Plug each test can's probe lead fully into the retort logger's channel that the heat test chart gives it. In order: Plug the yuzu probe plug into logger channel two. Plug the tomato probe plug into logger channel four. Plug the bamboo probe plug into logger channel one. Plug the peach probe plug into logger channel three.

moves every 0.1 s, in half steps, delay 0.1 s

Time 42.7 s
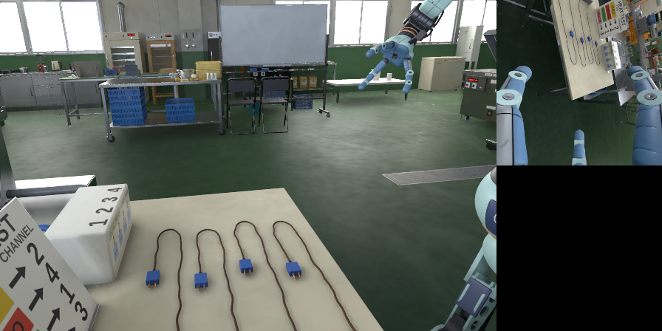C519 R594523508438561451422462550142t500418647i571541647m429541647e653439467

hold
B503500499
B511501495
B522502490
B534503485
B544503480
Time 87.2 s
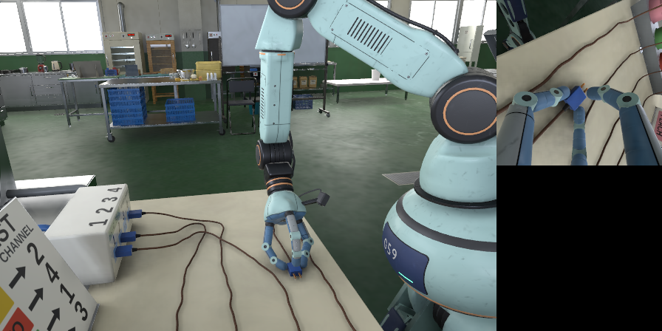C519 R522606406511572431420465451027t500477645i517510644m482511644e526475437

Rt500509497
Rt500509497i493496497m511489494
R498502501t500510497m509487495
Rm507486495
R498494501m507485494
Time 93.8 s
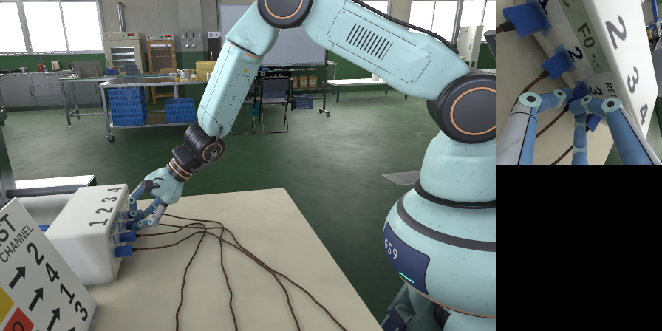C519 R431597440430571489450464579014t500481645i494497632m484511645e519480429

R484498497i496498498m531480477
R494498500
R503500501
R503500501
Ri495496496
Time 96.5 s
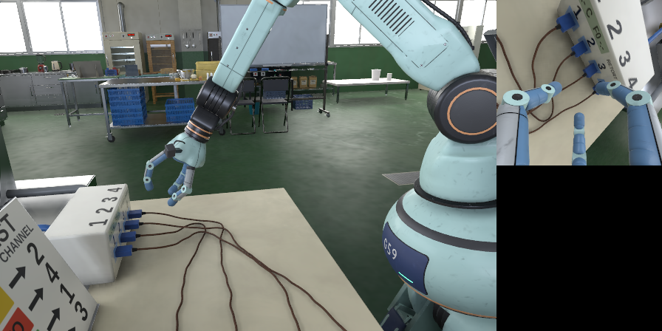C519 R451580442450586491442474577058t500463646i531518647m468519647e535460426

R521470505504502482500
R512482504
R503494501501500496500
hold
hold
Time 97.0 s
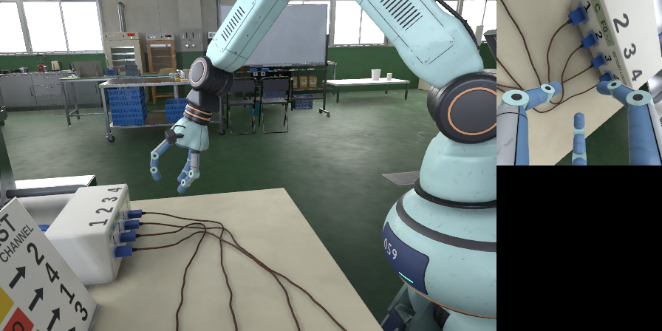C519 R456574444461592493439480577059t500462646i532519647m468519647e539456424

hold
hold
hold
hold
hold
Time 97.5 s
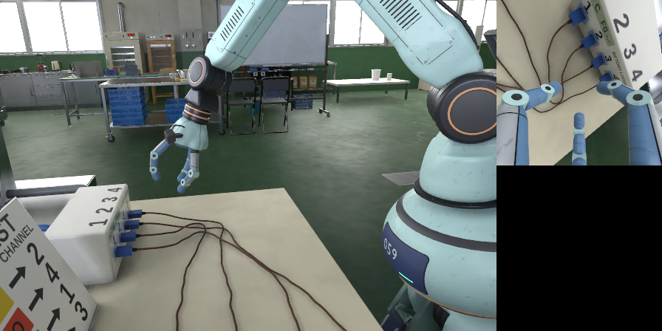C519 R456574444462592493439480577059t500462646i532519647m468519647e539456424

hold
hold
hold
hold
hold
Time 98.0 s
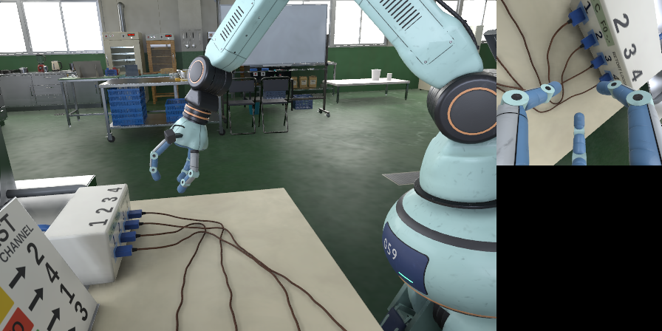C519 R456574444462592493439480577059t500462646i532519647m468519647e539456424

done
